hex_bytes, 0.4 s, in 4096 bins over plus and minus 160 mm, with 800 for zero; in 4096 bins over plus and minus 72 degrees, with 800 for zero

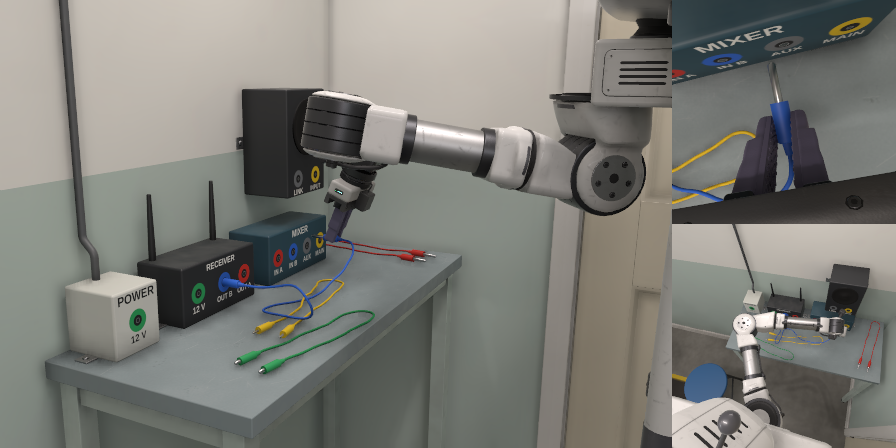R -3 313 1316, -34 92 17, 47 0 88, 12. Base. Camera 398, 0 22 98, 100 0 0

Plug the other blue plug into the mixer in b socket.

7CB6B58BF8068007F3FFF800800800
